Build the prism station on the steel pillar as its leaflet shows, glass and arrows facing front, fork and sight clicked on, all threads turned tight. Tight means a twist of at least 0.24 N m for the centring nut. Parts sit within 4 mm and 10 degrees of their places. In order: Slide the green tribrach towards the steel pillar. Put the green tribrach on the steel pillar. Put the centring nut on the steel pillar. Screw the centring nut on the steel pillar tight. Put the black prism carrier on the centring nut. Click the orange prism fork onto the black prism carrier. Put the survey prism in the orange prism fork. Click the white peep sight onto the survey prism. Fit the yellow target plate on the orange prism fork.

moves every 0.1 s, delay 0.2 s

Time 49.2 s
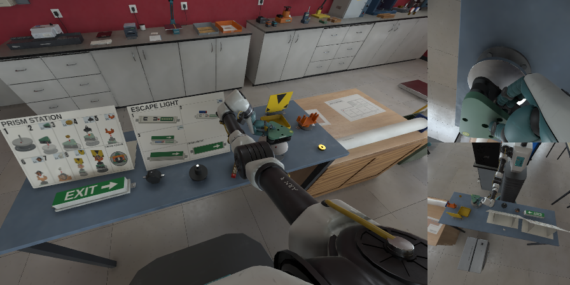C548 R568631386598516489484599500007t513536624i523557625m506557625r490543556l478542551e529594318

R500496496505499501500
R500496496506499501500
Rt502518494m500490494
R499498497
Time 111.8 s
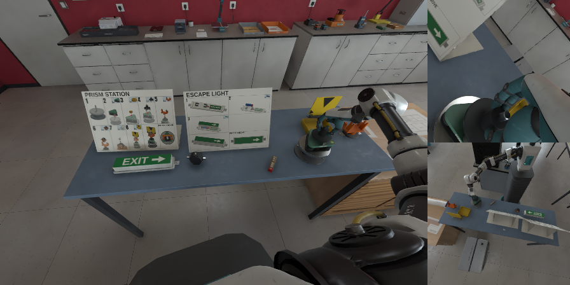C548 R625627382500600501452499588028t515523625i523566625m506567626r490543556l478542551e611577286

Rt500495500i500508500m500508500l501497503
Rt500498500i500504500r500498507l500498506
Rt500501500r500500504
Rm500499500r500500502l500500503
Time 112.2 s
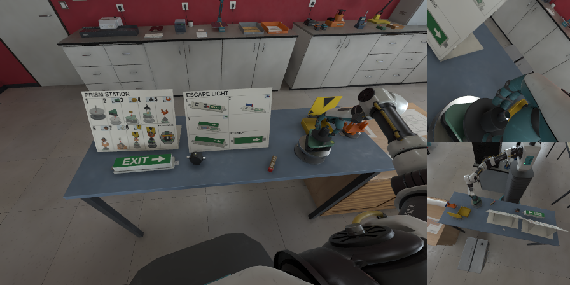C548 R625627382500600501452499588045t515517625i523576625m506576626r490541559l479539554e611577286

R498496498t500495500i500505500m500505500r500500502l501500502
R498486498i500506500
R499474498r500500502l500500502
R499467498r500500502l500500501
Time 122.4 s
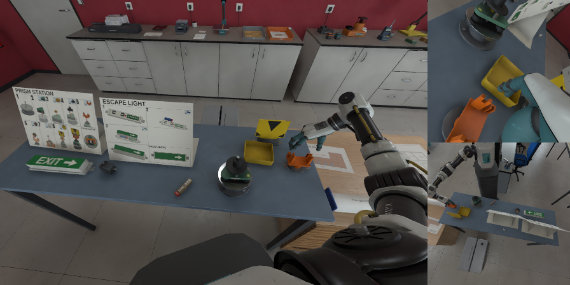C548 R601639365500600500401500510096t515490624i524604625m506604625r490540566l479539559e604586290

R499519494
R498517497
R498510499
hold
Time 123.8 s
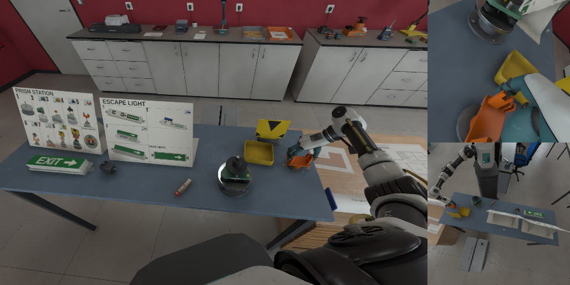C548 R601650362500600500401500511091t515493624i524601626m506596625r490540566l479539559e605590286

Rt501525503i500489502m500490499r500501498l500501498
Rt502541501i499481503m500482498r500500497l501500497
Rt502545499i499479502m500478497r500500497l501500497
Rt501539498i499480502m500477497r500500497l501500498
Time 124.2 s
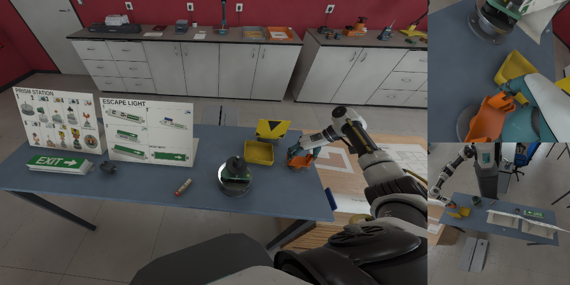C548 R601649362500600500401500511088t515494625i524600626m506594625r490540566l479539559e605590286

R498493499m500476497r500500497l500500498
R498482499i499483502r500500497l500500498
R499472499r500500497l500500498
R499469498
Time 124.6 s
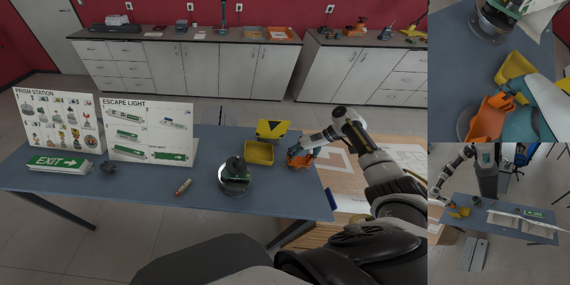C548 R601649362500600500401500511079t515500626i523596627m506593625r490540562l479539556e605590286

R499475498r500501497l500501498
hold
R499495499
Rr499501499l500501499
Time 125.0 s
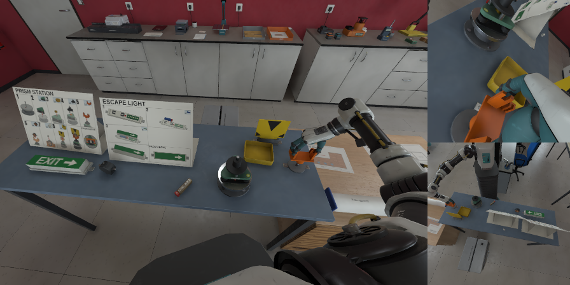C548 R601639362501600500401501511079t515500626i523596627m506593625r490540558l479540553e609583285

hold
R498496499
R490488499499498500500t500539499r500501499l500501499
R480479499498496500500
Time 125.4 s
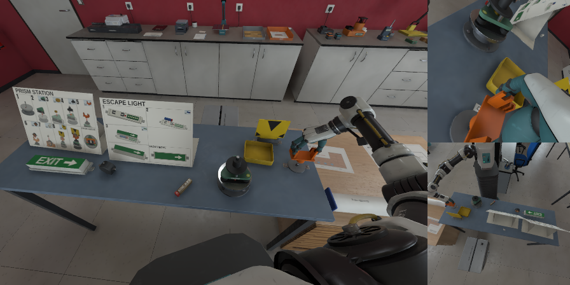C548 R601638362500600500401500511079t515500626i523596627m506593625r490541557l478541552e609583285

R466471498497495500500
R456468497497494500500
R450467496497493499500
R449469494497494499500
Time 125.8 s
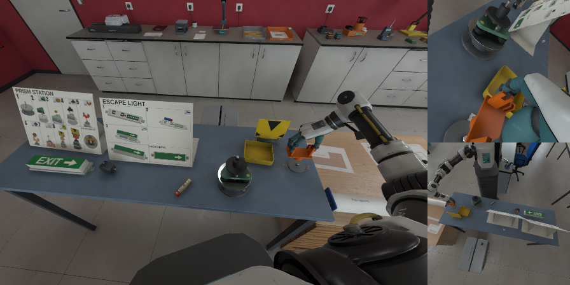C548 R594632361500600498400500506080t514500626i523596627m506593625r490542556l478542551e609582286

R448469493497495498500
R449468491498497498500
R449468489500498498500
R449469487501499498500
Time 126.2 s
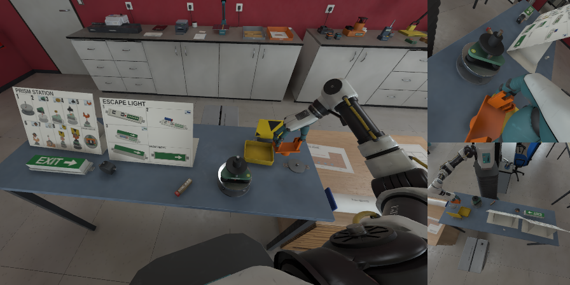C548 R574620360502600494400502498080t514500626i523596627m506593625r490542556l478542551e606586289

R449469485502501498500
R450469483502502499500
R451470481503504500500
R451472479503505501500t502539499r500501500
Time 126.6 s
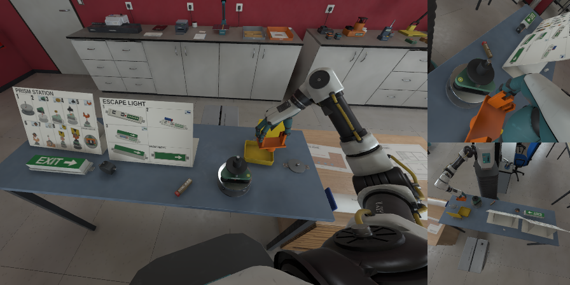C548 R554608355506600495400506497080t514500626i523596627m506593625r490542556l478542551e599590294

R453475477503506503500
R455479476503506505500
R464492480502505505500
R474505485501504504500
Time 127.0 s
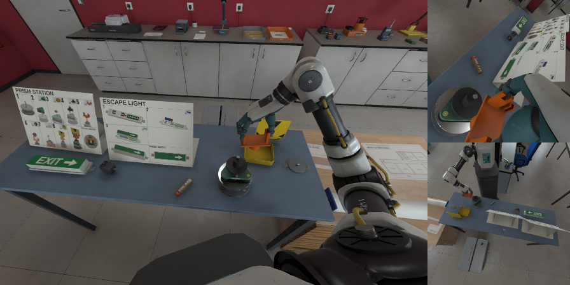C548 R535597347505600499400505503080t514500626i523596627m506593625r490543556l478542551e591596298

R487516492
R495519497
R498513500500500501500
R499505500
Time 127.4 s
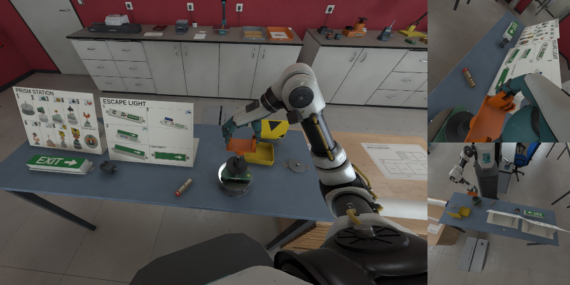C548 R524598342500600500400500509080t514500626i523596627m506593625r490543556l478542551e586602297

hold
hold
hold
hold
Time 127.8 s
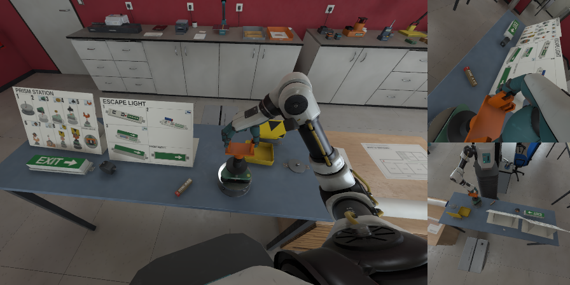C548 R524602342499600500400499509080t514500626i523596627m506593625r490543556l478542551e587604295

hold
R498498500
hold
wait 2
R499504499t503538499m499477497
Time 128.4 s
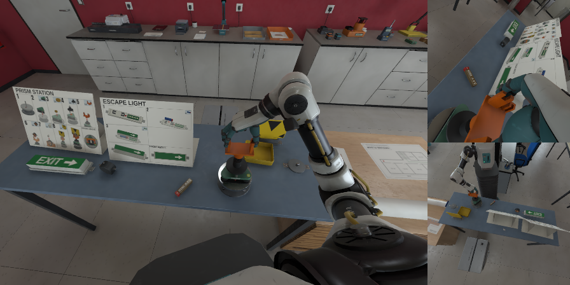C548 R524602342499600500400499509080t514500626i523596627m506593625r490543556l478542551e586605295

R499509499500501499500
R498511499
R498510499
R498509499
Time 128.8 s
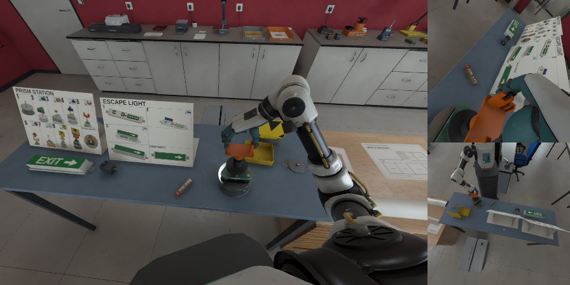C548 R524604342499600500400499510080t516500626i523596627m506593625r490543556l478542551e586606294

R499508499
R499505499
Rt500538498i500484502
hold
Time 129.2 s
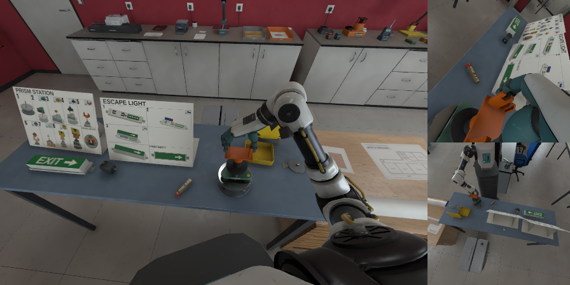C548 R524609342500600500400500510080t516500626i523596627m506593625r490543556l478542551e585608291

hold
R499502500
R499504500
R499507499
R499509500
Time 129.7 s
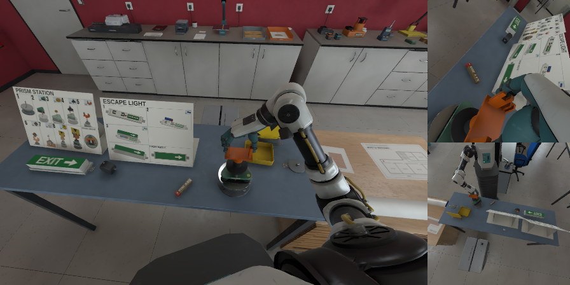C548 R524609342499600500401499510080t515500626i524596627m506593625r490543556l478542551e585609291

R499511500t502541498i499483502m500480497
R499513500
R499513500
R499511500
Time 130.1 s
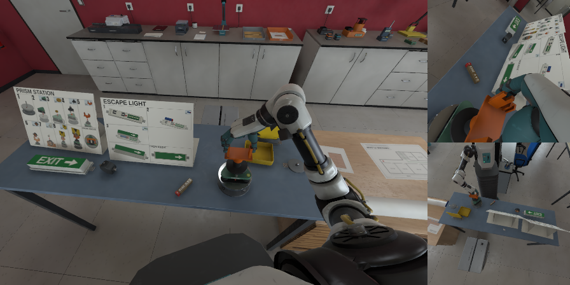C548 R524609342499600501401499510080t514499625i523595627m506593625r490543556l478542551e584609291

R499506500
R499500500
R499499500
hold
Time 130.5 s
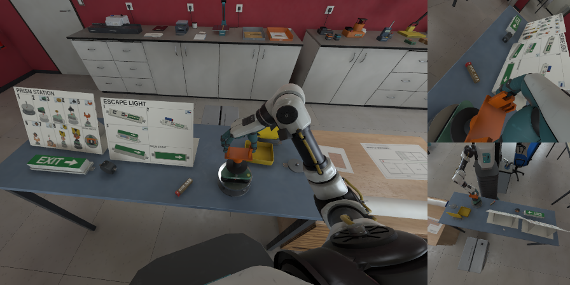C548 R524609342500600501401500510080t514500625i523596627m506593625r490543556l478542551e584609292

hold
R498498499
hold
hold
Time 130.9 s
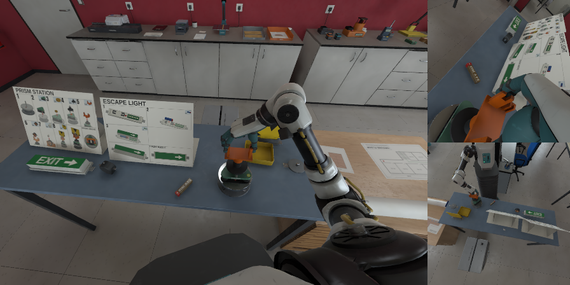C548 R524609342500600500401500510080t515500625i523596627m506593625r490543556l478542551e584609291

hold
R499499499t501534500i499485502m500482499
Rt500514501i500494501m500493500
Rt500499500i500501500m500501500
Rt500497500i500502500m500502500
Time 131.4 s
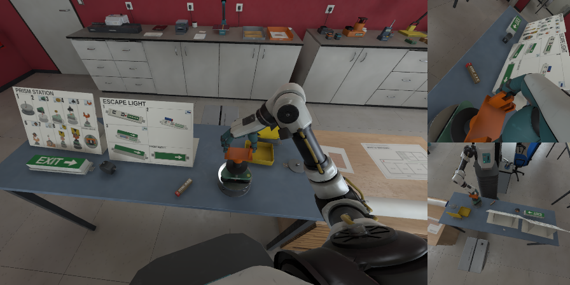C548 R524609342500600500401500510080t515500626i523596627m506593625r490543556l478542551e584609291

Rt500497500i500503500m500504500
Rt500496499i500504499m500510500r500499504l500498503
Rt501496499i500504499l500499503
Rt501496499i500503499m500505500r500498506l501498506
R499498500i500503499r500500504l501500503
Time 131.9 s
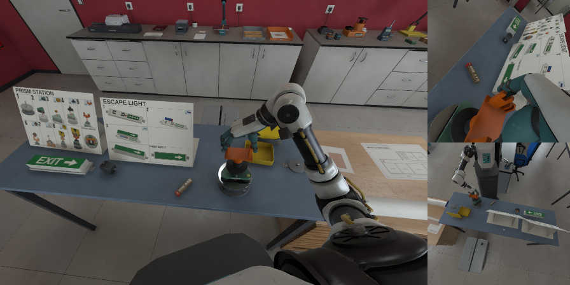C548 R524609342500600500400500510094t514493624i524603625m506599625r490543557l478541551e585609291

R499490500t500501500i500501500r500501503l500500503
R499479499t500501500i500498501r500500502l500500502
R499473499
R499473499r500499501
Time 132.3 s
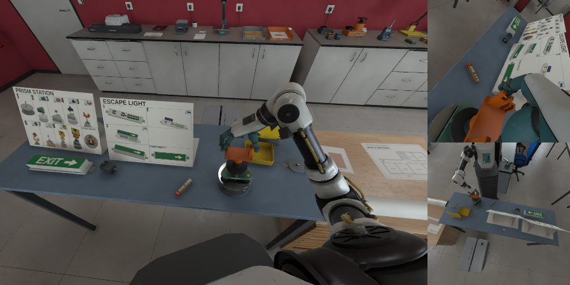C548 R524608342500600500400500510096t515490624i524606624m506604625r490542563l478540557e585608292

R498480499r500499501l500500501
Rr500499501
Rr500499501
Rr500500501l501499501
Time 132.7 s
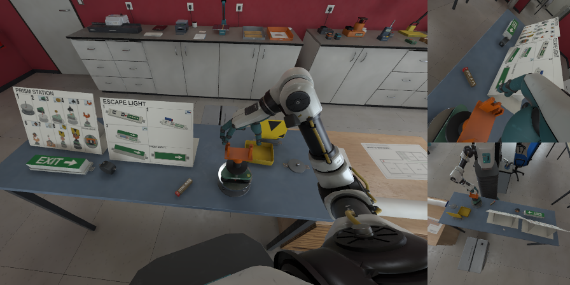C548 R524599342500600500401500510096t515490623i523603625m506604625r490541564l478540558e586603297

R499499500
R500494500t500513501i500492500m500490500
R501483500500499500500t500515501i500490500m500488500
R505475501500498501500t500513500i500490499m500488500
R513476503499495502500t500510500i500490500m500488500
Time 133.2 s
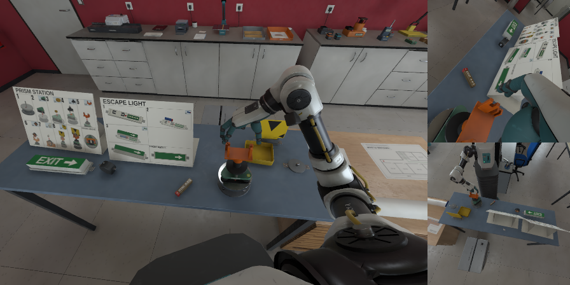C548 R524598342500600500400500510093t515494624i523600626m506602625r490540566l479539560e586603297

R521484504499493502500i500495500m500495500
R526495503500492502500i500495500m500495500
R525503499502492501500t500501500i501500500m500499500
R520506494504492499500t500508499i500497500m500495499r500500499l500500499
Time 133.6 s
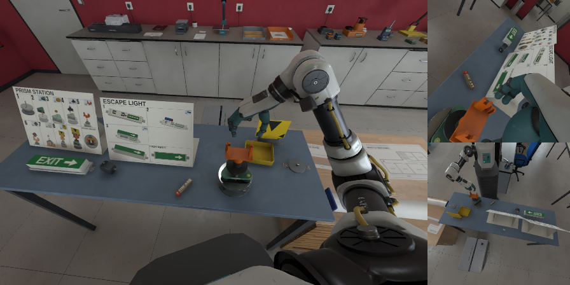C548 R529590343498600499400498504062t515509625i523587626m506586625r490540566l479539560e594593299

R512505492505493498500t500501500i500499500m500499500r499500500l500500499
Rt500510499i499493499m500494499r500500499l500500499
R499500498t500496500i500498500m500500501r500500501l500500501
Rl500500501
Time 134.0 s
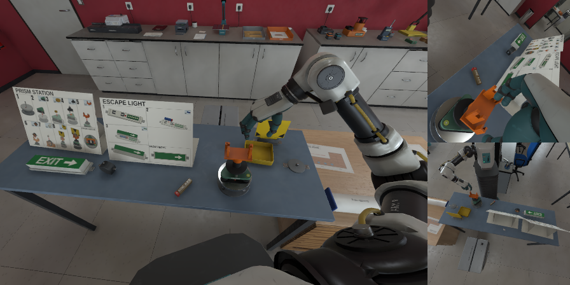C548 R537592342498600504400498493054t515515624i524584625m506583625r490540565l479539559e607581291

hold
Ri500501500
hold
B501501502
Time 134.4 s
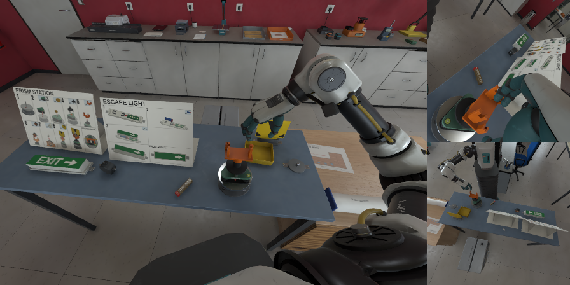C548 R538592341498600505400499492056t515512624i524582625m506583626r490540566l479539560e608579290

B505504508
B512509518
B519515529
B525521540
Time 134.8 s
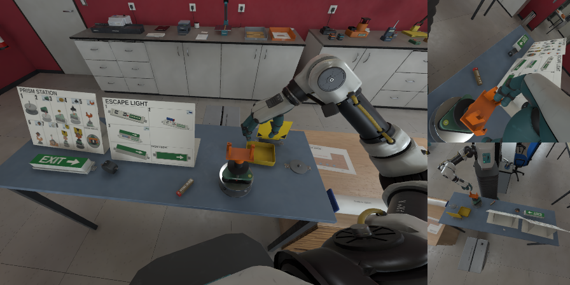C548 R537592342498600505400498492057t515511624i523583625m506583626r490540566l478539560e608579290

B530526550
B535531558
B539534564
B542537569
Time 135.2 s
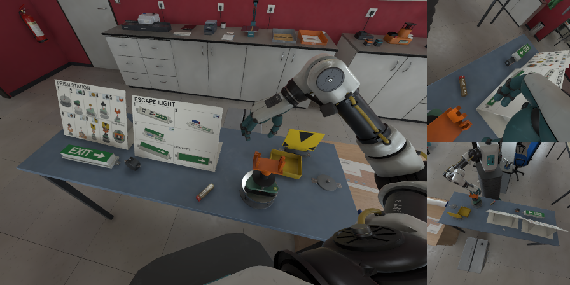C548 R537592342498600505400498492057t515511624i523583625m506583626r490540566l478539560e609581287

B544540573
B545541575
B546542577
B545541576
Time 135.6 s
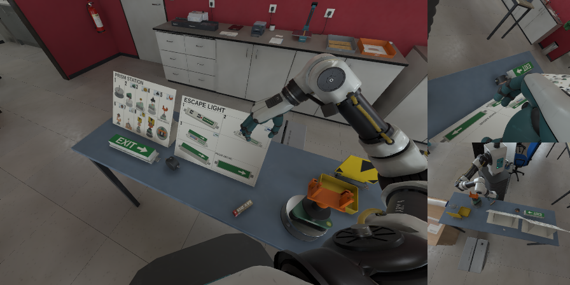C548 R537592341498600504400499492057t515511624i523583625m506583626r490540566l478539560e611580285

B543539572
B542537569
B538533563
B534529556
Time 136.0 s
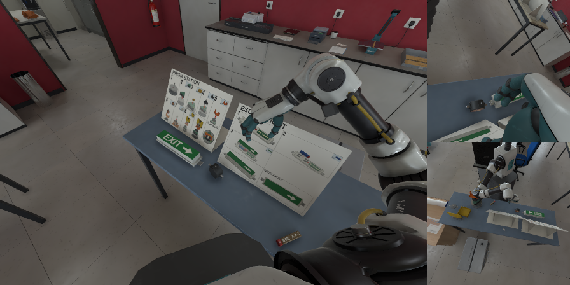C548 R538592341498600504400499492057t515511624i523583625m506583626r490540566l478539560e612580285

B528525547
B522519537
B517514527
B510508516
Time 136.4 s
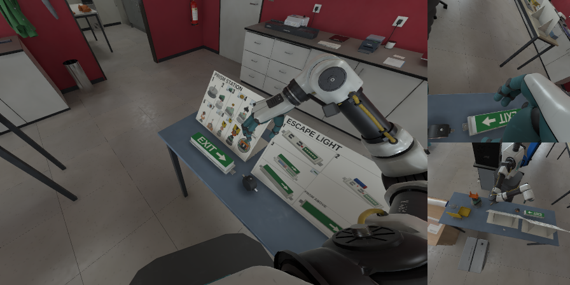C549 R538592341499600504400499492057t515511624i523583625m506583626r490540566l478539560e612578286

hold
hold
R504508496499496500500 B500500500
R505520495498493499500
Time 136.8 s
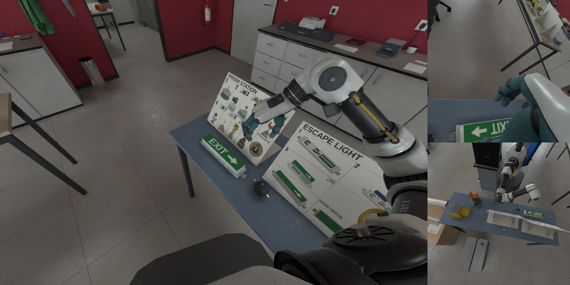C548 R539592341499600504400499492057t515511624i523583625m506583626r490540566l478539560e610578289

R505533495498489499500
R508540493498486499500
R511544491497485499500
R513545489498486499500
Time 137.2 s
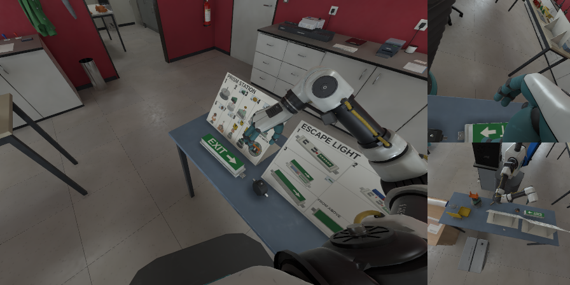C548 R541602340499600502402499481057t515511624i523583625m506583626r490540566l478539560e609581288

R513547488499487500500
R513546487499488500500
R511545488500489500500
R509542489501491499500
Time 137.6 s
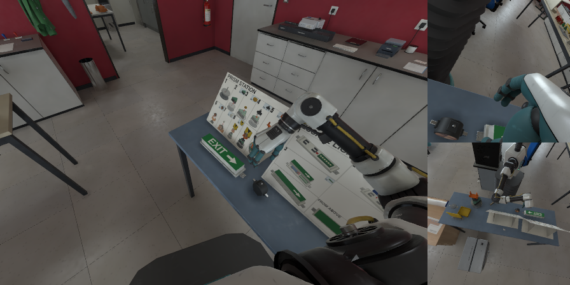C548 R546621335499600499407499463057t515511624i523583625m506583626r490540566l478539560e609586283

R507534493501494499500
R504525496
R501513498
hold
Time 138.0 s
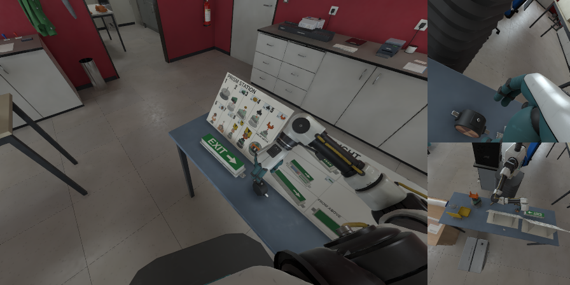C548 R550637332499600500412499453057t515511624i523583625m506583626r490540566l478539560e607594278

hold
hold
R497510498500499500500
R496522497
R496529495500499499500
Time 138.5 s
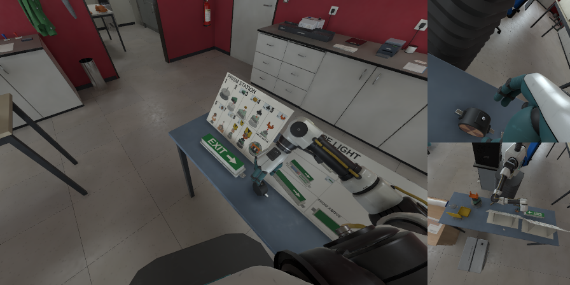C548 R550639331500600500412500453057t515511624i523583625m506583626r490540566l478539560e606596276

R497527497501499499500
R498523498
R499519499
R499511499
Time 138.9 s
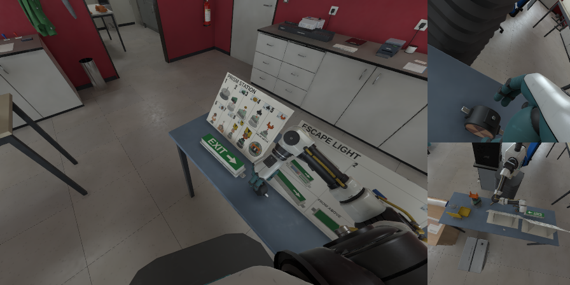C548 R549649330500600500413500451057t515511624i523583625m506583626r490540566l478539560e600605273

R499504499
hold
hold
Rt500505500i500495500m500495500
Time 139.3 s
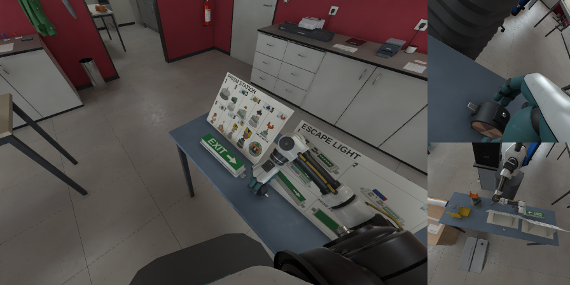C548 R549655330500600500413500451057t515511624i523583625m506583626r490540566l478539560e597609271

hold
Rt500505500i500495500m500494499
Rt500504500i500495500m500494499
Rt500504500i500495500m500495500
Rt500504500i500495500m500496500
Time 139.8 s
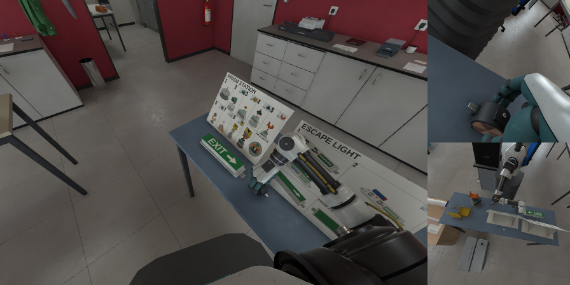C548 R549655330500600500413500451048t515515624i523578625m506578625r490540566l478539560e597609271

Rt499504500i500495500m500496500
Rt499504500i500495500m500495500
Rt500504500i500495500m500495500
Rt500504500i500495500m500495500
